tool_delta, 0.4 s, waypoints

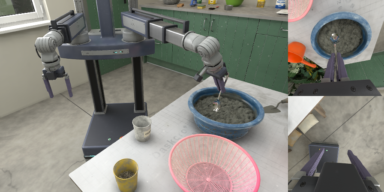R -410 472 796, 0 100 0, -100 0 -2, 80. L 321 442 749, 42 87 25, -52 0 86, 8. Camera 1288, -2 53 85, 100 4 0

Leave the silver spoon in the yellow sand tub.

R500500500 L638490432499509500493
